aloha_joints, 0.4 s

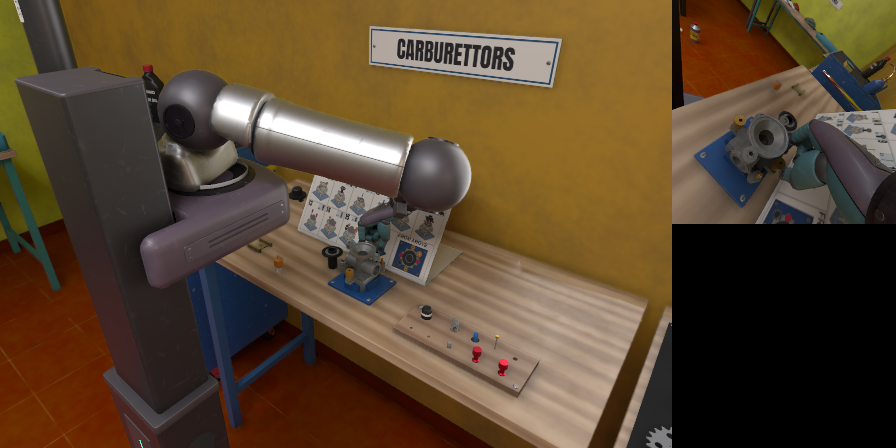R joints 66 101 66 91 -62 63 -93, 436 -51 67, 0 0 -100, -25 97 0, 0, tips 6 39 124, 25 56 126, 7 43 73, -10 40 65, -21 40 59. Torso joints 913. Base. Camera -316 -592 657, 66 58 -48, 65 -76 -2
[1.161, 1.761, 1.157, 1.591, -1.077, 1.098, -1.625, 0.00, 0.006, 0.039, 0.124, 0.025, 0.056, 0.126, 0.007, 0.043, 0.073, -0.010, 0.040, 0.065, -0.021, 0.040, 0.059, 0.913, 0.000, 0.000, 0.000]

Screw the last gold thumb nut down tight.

[1.163, 1.761, 1.156, 1.593, -1.078, 1.099, -1.626, 0.00, 0.018, 0.046, 0.121, 0.019, 0.048, 0.122, 0.007, 0.043, 0.072, -0.010, 0.040, 0.065, -0.021, 0.040, 0.059, 0.913, 0.000, 0.000, 0.000]
